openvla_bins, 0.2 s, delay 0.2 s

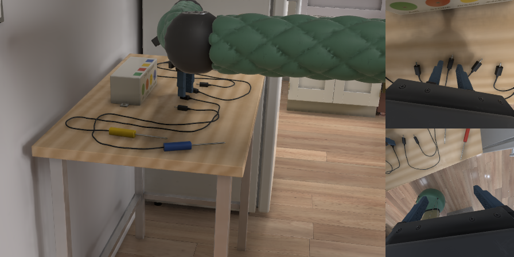R 259 -408 1743, -2 93 38, 30 -35 89, 110. L -20 -106 1671, -2 93 38, 48 -32 81, 32. Camera 562, 2 -93 -38

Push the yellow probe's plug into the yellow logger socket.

128 128 128 128 128 128 255 128 130 129 128 128 128 75
